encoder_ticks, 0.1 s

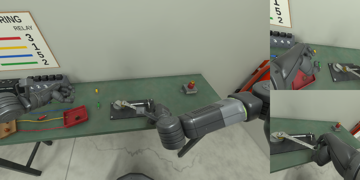R joints 84 32 -109 136 -157 95 -38, 381 -62 921, 25 32 -91, 90 -42 10, 5, tips 17 33 107, 19 61 108, 7 45 63, -10 43 56, -22 41 51. L joints 77 92 -92 126 55 -20 93, 430 286 1002, 26 -72 -64, -94 -35 0, 11, tips 18 -29 106, 17 -66 108, 6 -44 74, -10 -41 66, -21 -39 59. Torso joints 313. Head 2 45. Camera 86 3 1405, 69 2 -72, 3 -100 0
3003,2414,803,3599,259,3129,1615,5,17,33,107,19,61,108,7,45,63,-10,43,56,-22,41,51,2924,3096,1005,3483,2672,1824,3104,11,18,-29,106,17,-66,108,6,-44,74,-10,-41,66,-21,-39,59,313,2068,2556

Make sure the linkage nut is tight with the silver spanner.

2993,2302,802,3592,322,3279,1757,0,19,54,92,23,38,92,7,45,63,-11,42,56,-21,41,51,2922,3095,1003,3482,2668,1827,3107,11,18,-28,106,17,-65,108,6,-44,74,-10,-41,65,-22,-39,59,314,2067,2555
